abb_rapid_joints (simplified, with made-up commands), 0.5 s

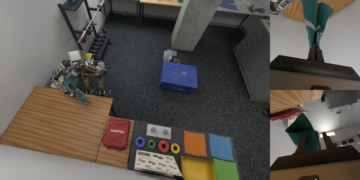R joints 44 46 -62 108 -39 28 -82, 426 6 994, 15 99 -3, -99 15 0, 50. L joints 121 24 -52 63 -72 88 -19, 468 51 1436, 38 -76 -53, 93 31 22, 3. Torso joints 398. Base. Camera 1093 687 2361, -49 1 -87, -3 100 2
T_ROB_R: MoveAbsJ [44.4,45.6,-62.0,107.9,-39.1,27.9,-81.8], v10, fine, tool0;
T_ROB_R: g_MoveTo 50.2;
T_ROB_L: MoveAbsJ [121.1,23.8,-52.4,62.8,-71.9,88.1,-19.5], v10, fine, tool0;
T_ROB_L: g_MoveTo 2.8;
Set_torso [398.4];
Set_base [0.0,0.0,0.0];

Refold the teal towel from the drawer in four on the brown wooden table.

T_ROB_R: MoveAbsJ [44.6,46.0,-62.0,108.5,-39.1,27.7,-81.5], v10, fine, tool0;
T_ROB_R: g_MoveTo 25.1;
T_ROB_L: MoveAbsJ [121.1,23.8,-52.4,62.9,-72.0,88.0,-19.3], v10, fine, tool0;
T_ROB_L: g_MoveTo 0.0;
Set_base [-0.2,0.0,0.0];
